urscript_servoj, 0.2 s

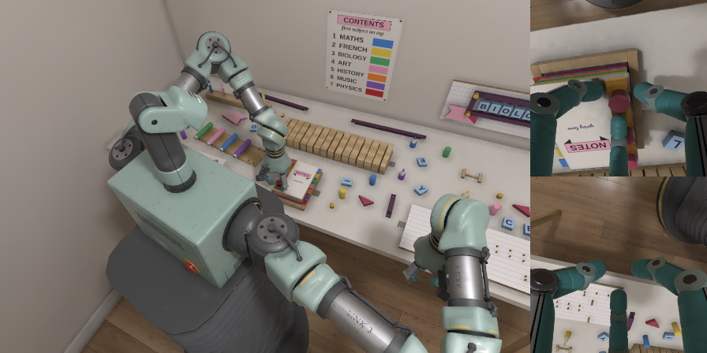R joints 89 105 -75 130 -125 126 78, 236 -488 214, -1 0 -100, 11 99 0, 30, tips 0 -23 146, 20 12 147, -20 11 146. L joints 108 8 -128 120 -106 59 -149, 366 25 70, 0 0 -100, -51 86 0, 35, tips 0 25 146, 22 -13 147, -22 -13 147. Torso joints 363. Base. Camera -193 -453 996, 46 44 -77, 59 -80 -10
servoj([1.5503, 1.8271, -1.3046, 2.2622, -2.1803, 2.1948, 1.3612]) # right
rq_move(202) # right
set_thumb([0.000, -0.023, 0.146]) # right
set_index([0.020, 0.012, 0.147]) # right
set_middle([-0.020, 0.011, 0.146]) # right
servoj([1.8909, 0.1364, -2.2347, 2.0889, -1.8528, 1.0319, -2.6020]) # left
rq_move(192) # left
set_thumb([0.000, 0.025, 0.146]) # left
set_index([0.022, -0.013, 0.147]) # left
set_middle([-0.022, -0.013, 0.147]) # left
set_torso([0.363])
set_base([0.000, 0.000, 0.0000])

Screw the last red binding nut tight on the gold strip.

servoj([1.9225, 0.1468, -2.2152, 2.1002, -1.8166, 1.0460, -2.6262]) # left
rq_move(191) # left
set_thumb([0.000, 0.026, 0.146]) # left
set_index([0.023, -0.013, 0.147]) # left
set_middle([-0.023, -0.014, 0.147]) # left
set_base([0.000, 0.000, -0.0002])
